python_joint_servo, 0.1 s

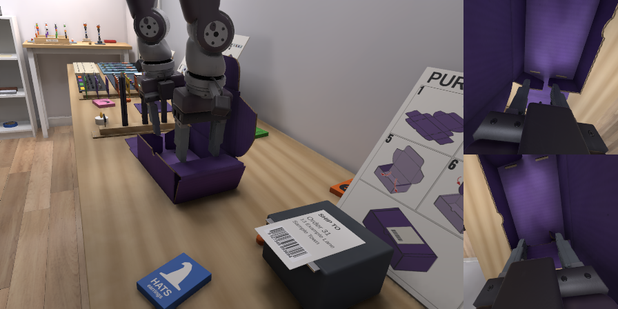R joints -13 63 -12 108 21 23 -103, 466 -67 76, -2 14 -99, 99 10 0, 59. L joints -13 37 33 92 -11 11 -63, 454 105 70, 13 1 -99, -99 -5 -13, 44. Torso joints 815. Base. Camera 267 -588 318, 42 81 -40, 90 -44 6
right.servo_j([-0.219, 1.091, -0.213, 1.880, 0.369, 0.393, -1.797])
right.gripper.move(0.059)
left.servo_j([-0.232, 0.645, 0.569, 1.608, -0.196, 0.199, -1.098])
left.gripper.move(0.044)
torso.move(0.815)
base.move(0.000, 0.000, 0.000)

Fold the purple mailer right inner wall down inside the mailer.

right.servo_j([-0.219, 1.093, -0.212, 1.877, 0.367, 0.395, -1.796])
right.gripper.move(0.060)
left.servo_j([-0.244, 0.656, 0.575, 1.593, -0.210, 0.197, -1.069])
